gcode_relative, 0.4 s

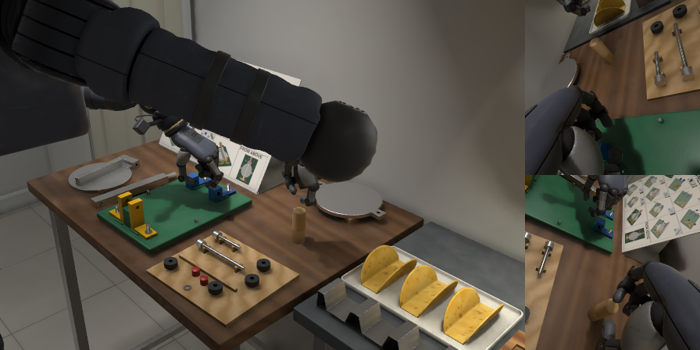R 509 -140 131, 0 0 -100, 19 98 0, 14, tips 18 26 107, 18 67 108, 6 44 74, -10 40 66, -22 39 59. L 432 110 79, 0 0 -100, -57 82 0, 14, tips 17 -26 107, 18 -67 108, 7 -43 74, -10 -41 65, -22 -39 59. Base. Camera -164 -884 699, 55 70 -46, 79 -61 0

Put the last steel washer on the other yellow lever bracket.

T1 G91 G1 X0.0 Y0.0 Z0.0 A0.0 B0.0 C0.0 S14.2
T2 G91 G1 X-61.6 Y-80.1 Z2.4 A-0.1 B0.1 C-9.0 S13.8
